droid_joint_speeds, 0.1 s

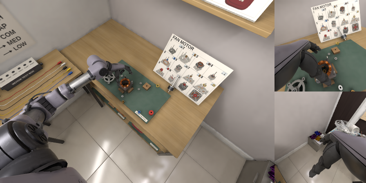R joints -3 7 135 -21 -100 67, 403 -362 246, 31 13 -94, 38 -92 0, 96, tips 15 -12 123, 26 105 124, 5 106 125, -16 106 122, -40 102 103. L joints -4 45 102 59 -54 14, 480 416 130, 1 -39 -92, -100 -4 0, 96, tips 15 12 123, 26 -105 124, 5 -106 126, -11 -40 76, -26 -37 77. Torso joints 480. Base. Head 43 63. Camera 206 43 833, 33 31 -89, 68 -73 0

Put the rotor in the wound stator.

[0.00, 0.00, 0.00, 0.00, 0.00, 0.00, 0.00, 0.000, 0.000, 0.000, 0.000, 0.000, 0.000, 0.000, 0.000, 0.000, 0.000, 0.000, 0.000, 0.000, 0.000, 0.000, 0.00, 0.00, 0.00, 0.00, 0.00, 0.00, 0.00, 0.000, 0.000, 0.000, 0.000, 0.000, 0.000, 0.000, 0.000, 0.000, 0.000, 0.000, 0.000, 0.000, 0.000, 0.000, 0.000, 0.000, 0.000, 0.00, 0.00, 0.00]
